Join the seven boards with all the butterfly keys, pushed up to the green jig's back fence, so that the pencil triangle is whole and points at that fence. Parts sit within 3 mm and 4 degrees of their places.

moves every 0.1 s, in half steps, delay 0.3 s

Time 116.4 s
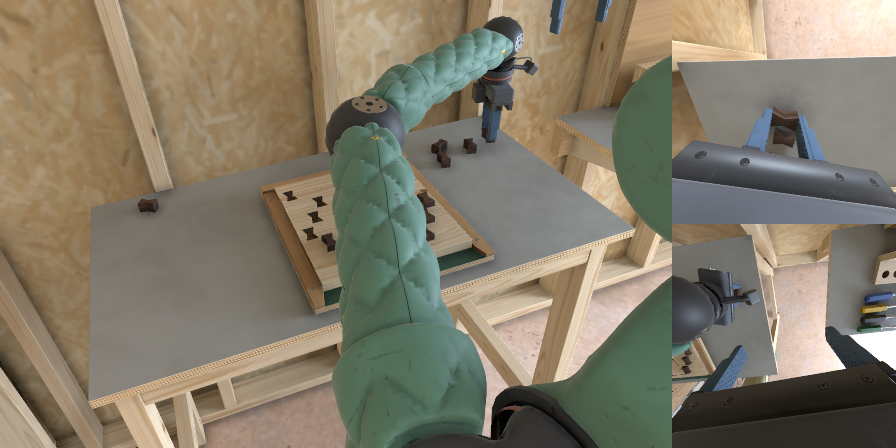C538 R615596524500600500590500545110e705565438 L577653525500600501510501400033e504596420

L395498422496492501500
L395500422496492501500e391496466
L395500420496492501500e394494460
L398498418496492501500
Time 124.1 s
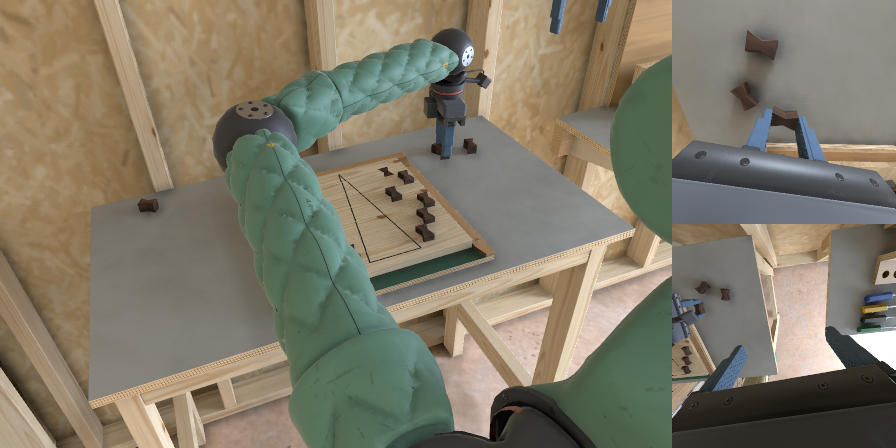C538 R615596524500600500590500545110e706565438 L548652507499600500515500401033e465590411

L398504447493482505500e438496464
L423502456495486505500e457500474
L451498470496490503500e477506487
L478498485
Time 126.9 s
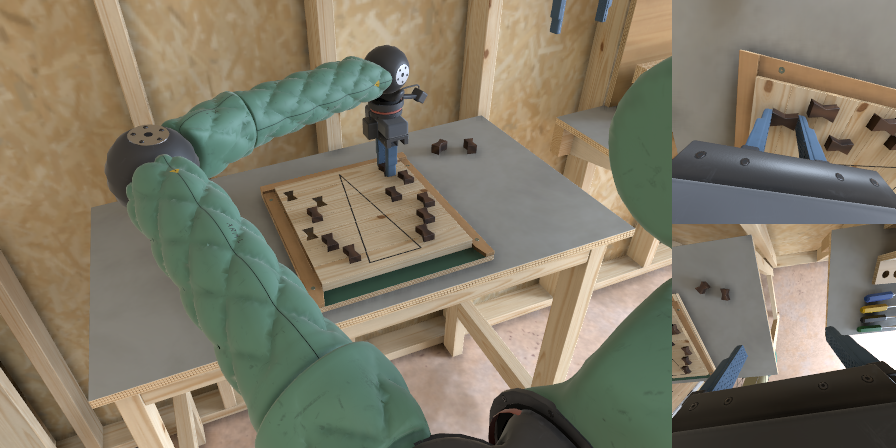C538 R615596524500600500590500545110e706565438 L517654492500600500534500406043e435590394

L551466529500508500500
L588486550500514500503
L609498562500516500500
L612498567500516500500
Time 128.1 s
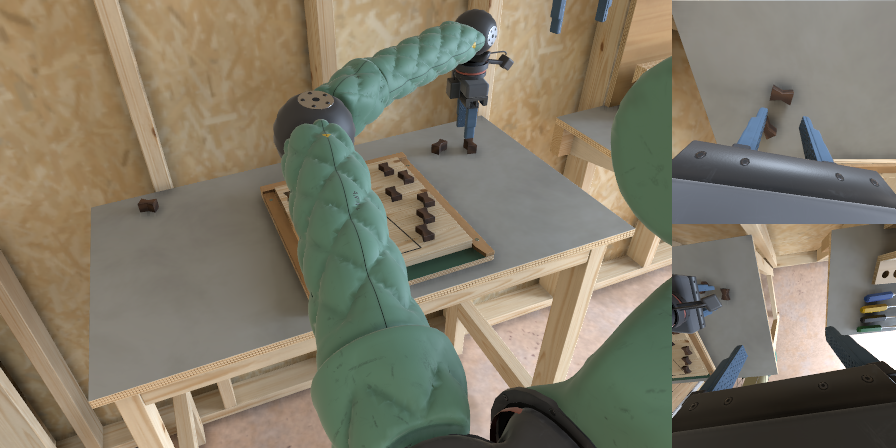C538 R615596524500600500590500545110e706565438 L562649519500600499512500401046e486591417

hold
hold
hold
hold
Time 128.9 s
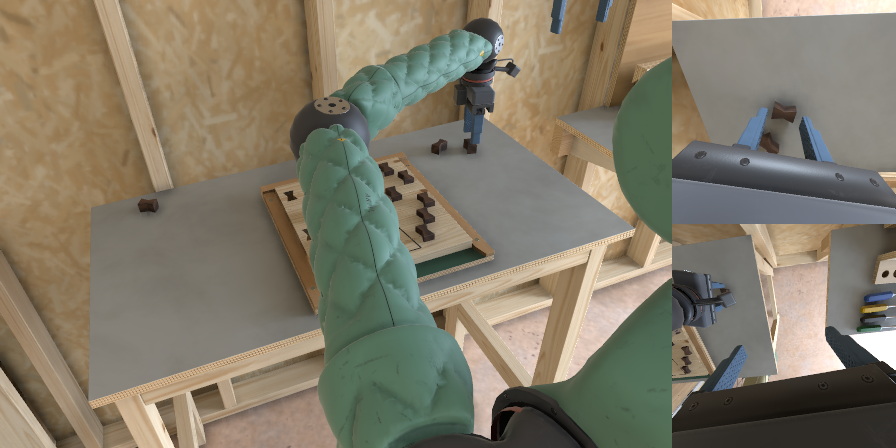C538 R616596524500600500590500544110e706565438 L567654522500600500509500400046e491595419

L501512496500500500460
L498502498500498500460
L498498498500500500490
L499494496500500500490
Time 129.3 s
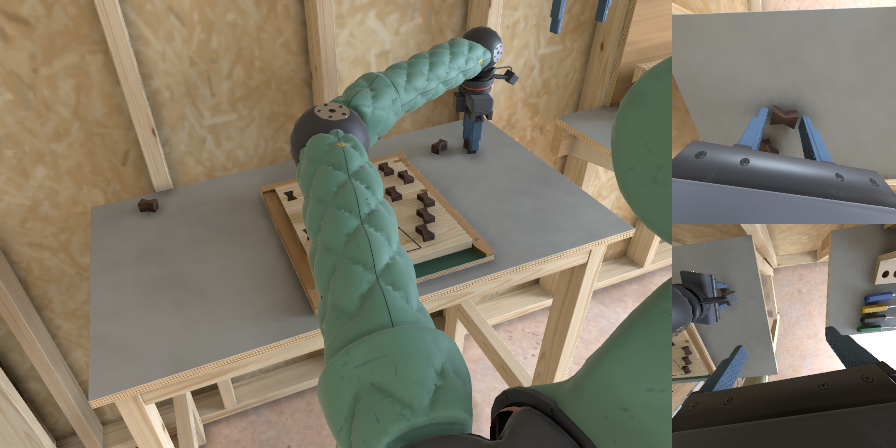C538 R615596524500600500590500545110e706565438 L567659522500600500509500400035e491597419

L499476496500500500490
L495454495
L471434478500498500500
L443430458500494502500e451462486
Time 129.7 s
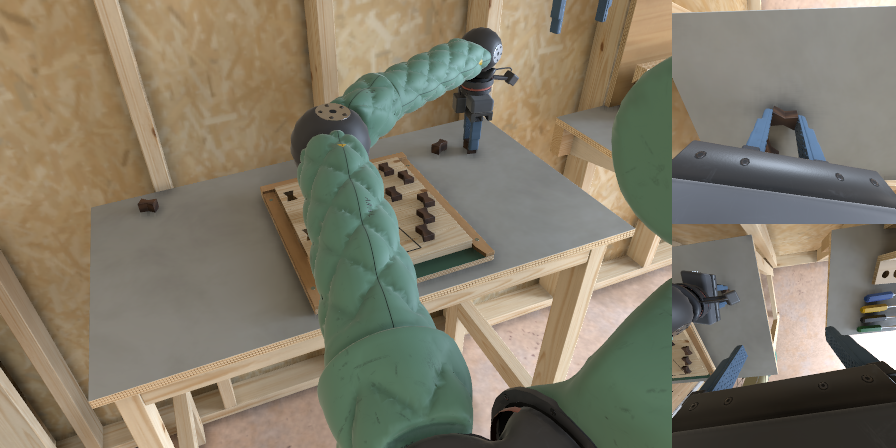C538 R615596524500600500590500545110e706565438 L567658522500600500510500400033e491597419

L411452442498492502500
L394482428498492502500
L385500423496490501500
L385502423496490503500
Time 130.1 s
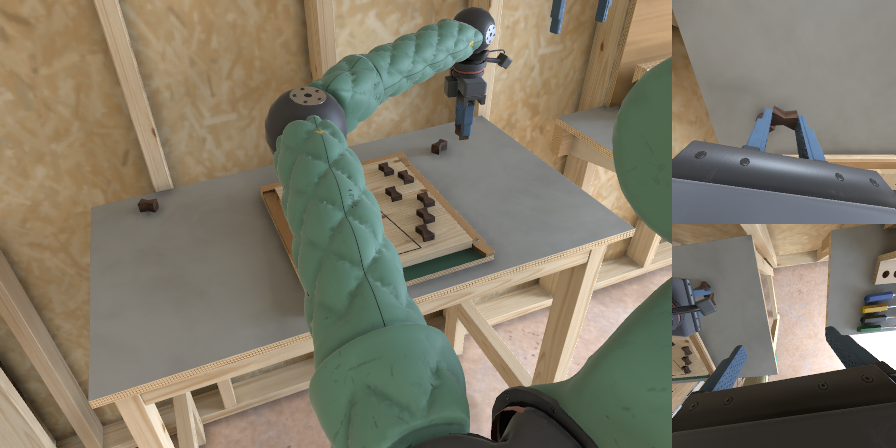C538 R615596524500600500590500545110e705565438 L559646516499600500512500401033e483589416

L387500425496490503500
L385498423496490503500
L383498421496490501500
L383500421498490502500
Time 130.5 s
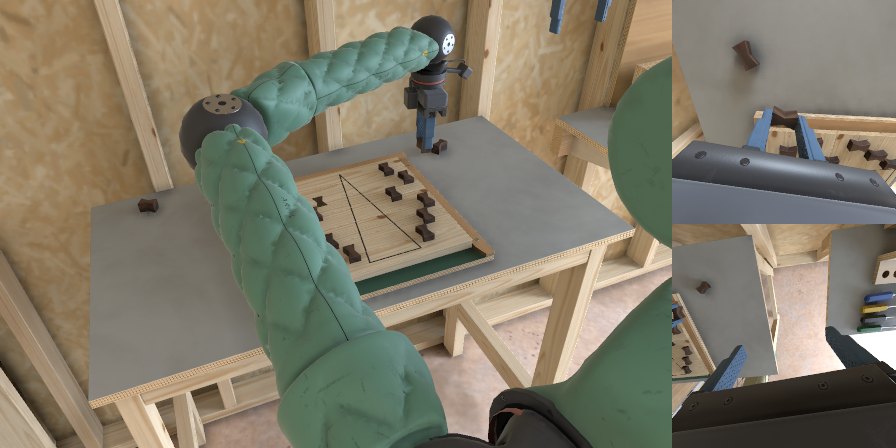C538 R615596524500600500590500545110e706565438 L535646501497600498519499402033e457586406

L383500421498490504500e412502432
L385500423496490503500e420500431
L387500423496490503500e425500428
L393502426496490501500
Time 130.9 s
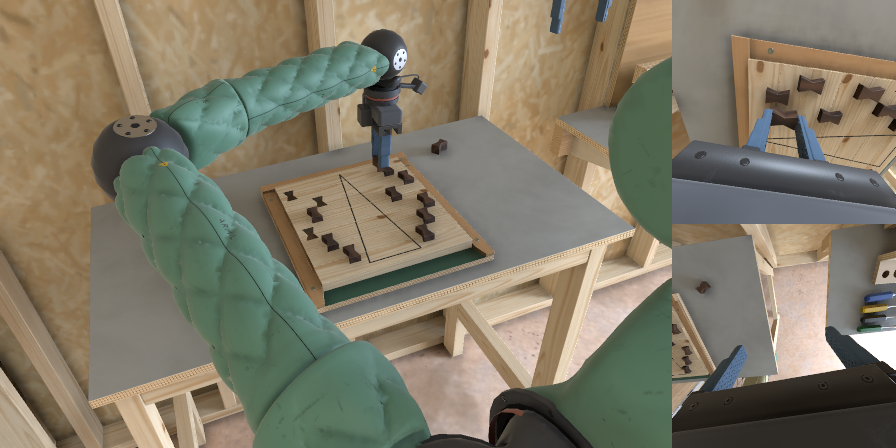C538 R615596524500600500590500545110e706565438 L510646485496600496526498404033e433585392

L417498443496492501500
L442498462
L474498481
hold
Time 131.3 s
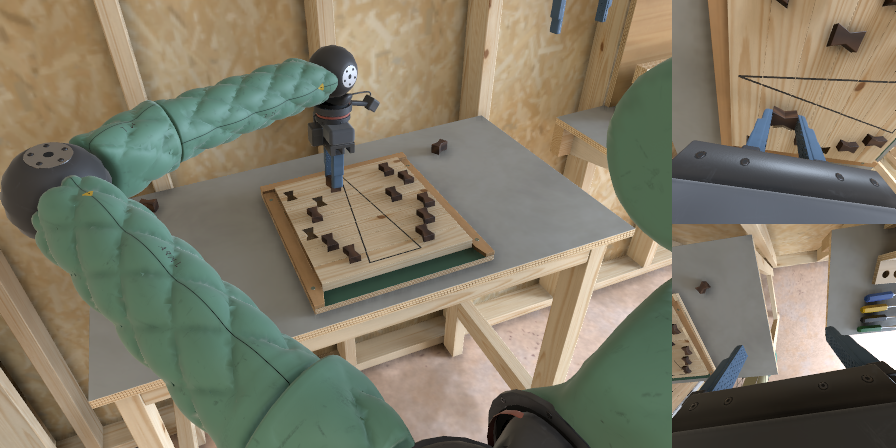C538 R615596524500600500590500545110e706565438 L487647470495600494533496406033e415584374

hold
L500496498500498500500
hold
hold
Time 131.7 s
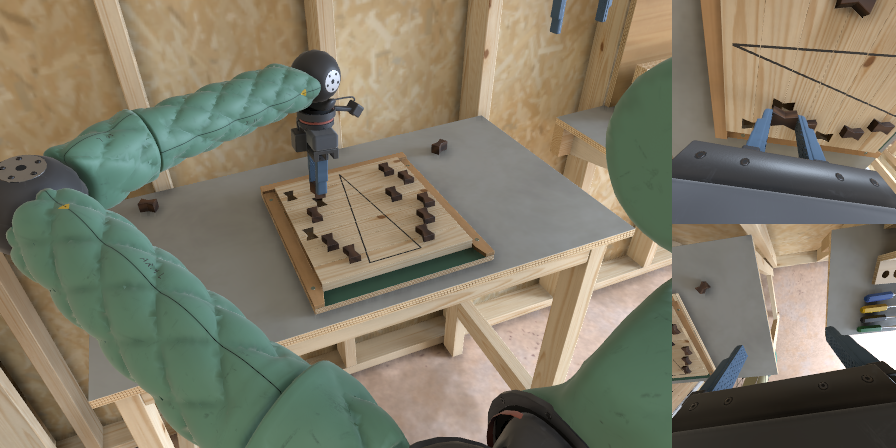C538 R615596524500600500590500545110e706565438 L482647467494600492534495406033e410584368

L498512498
L500526498
L501526496
L501514496
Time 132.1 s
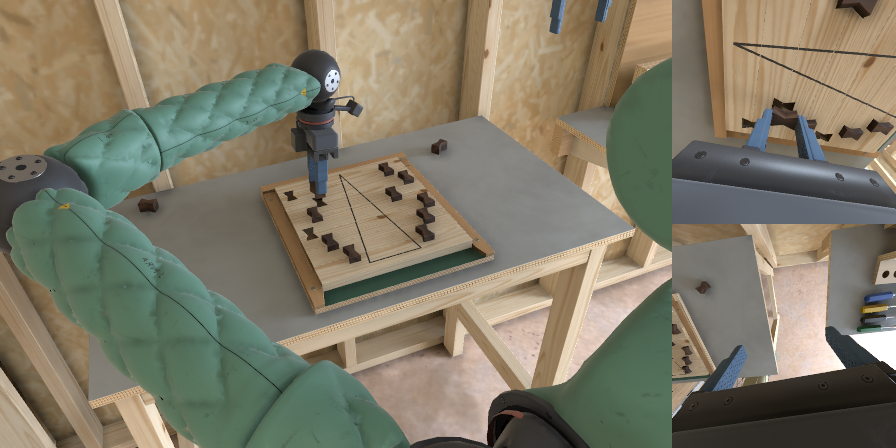C538 R615596524500600500590500545110e706565438 L482647467494600492535495406033e410584368

L502506498
L506502501
L504502502
L499504504502502498500
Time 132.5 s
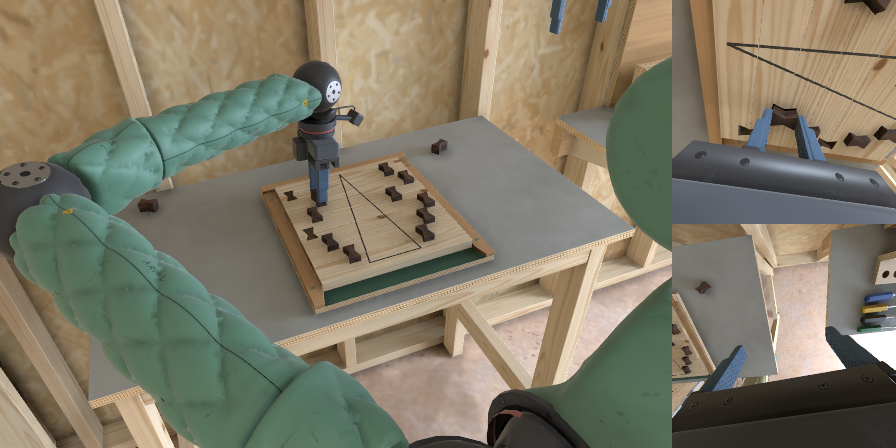C538 R615596524500600500590500545110e706565438 L482651467494600492535495406033e410586369

L498504500507500495500
L498506498511500491500
L496508498511500491500
L497508496509500493500
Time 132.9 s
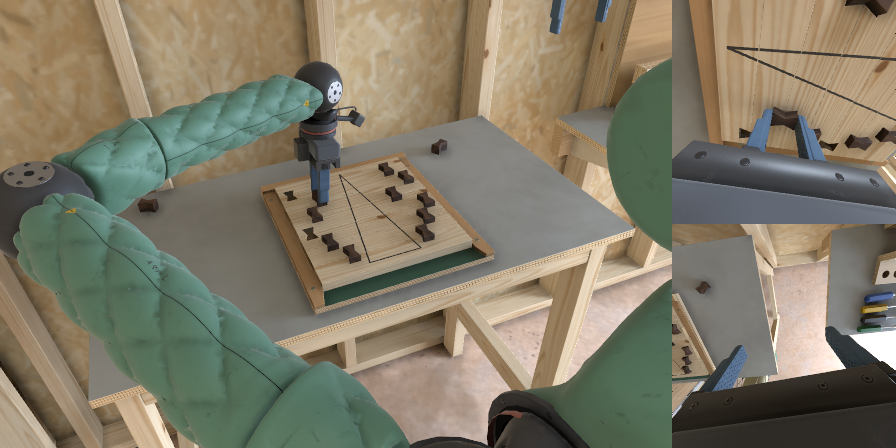C538 R615596524500600500590500545110e706565438 L482652467494600493534495406033e410587370

hold
hold
hold
L500500498502500500510
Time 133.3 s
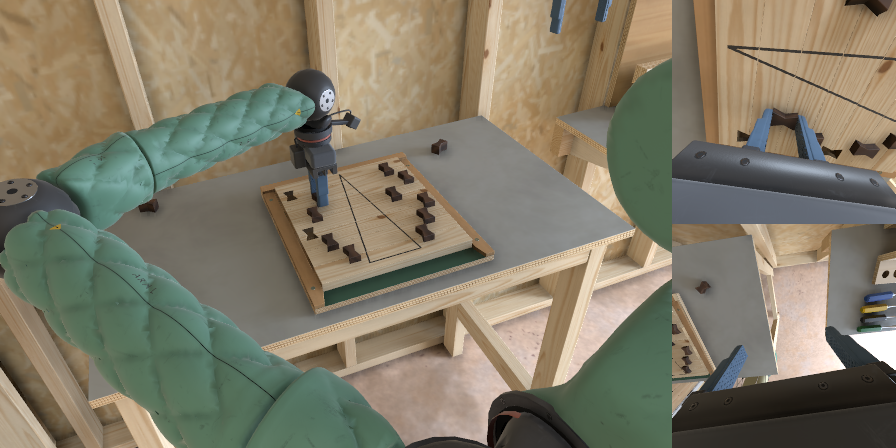C538 R615596524500600500590500545110e706565438 L482654467500600499534500406033e407590366

L498498498
L498498498500500500500
L500492498
L504474499500502500500
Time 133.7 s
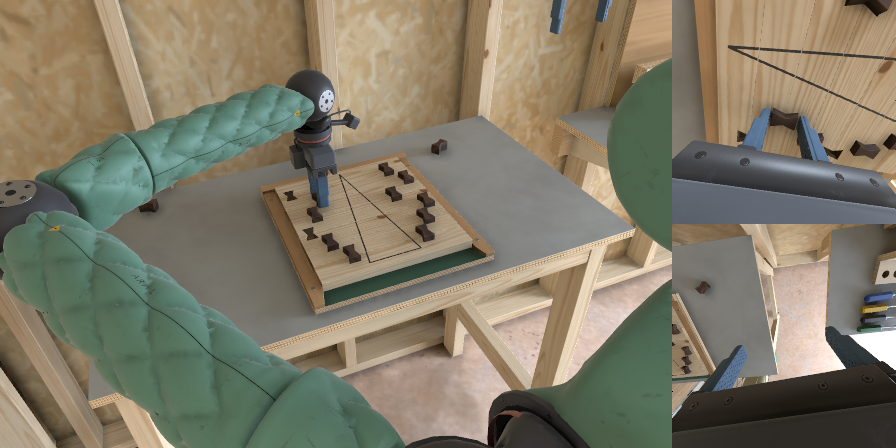C538 R615596524500600500590500545110e706565438 L482654467500600500534500406043e406590365

L511460507500506500500e518484520
L544468536500520500500e544488554
L580484565500536500503e571504588
L599498579500544500500e590512602
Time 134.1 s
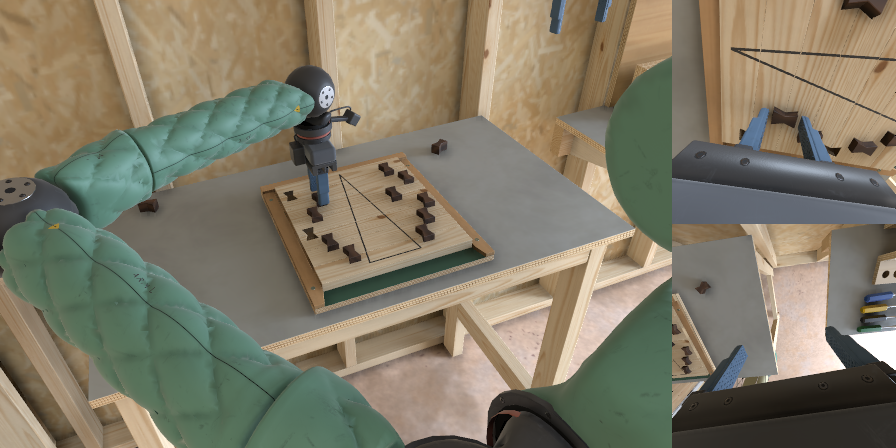C538 R615596524500600500590500545110e706565438 L482651467500600500533500406043e406589365

L598498583502546500500
L599496581502546500500
L599496579502548500500
L599496579502548500500
